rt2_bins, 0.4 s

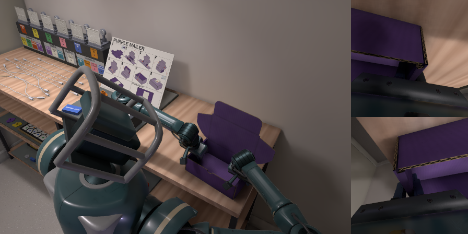R 492 -233 894, 43 0 -90, 0 100 0, 17. L 487 -8 887, 41 3 -91, 1 100 3, 17. Base. Camera -212 -426 1726, 62 48 -61, 62 -78 2

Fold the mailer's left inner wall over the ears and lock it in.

0 128 128 128 128 128 128 216 128 132 129 128 128 128 216 128 128 128
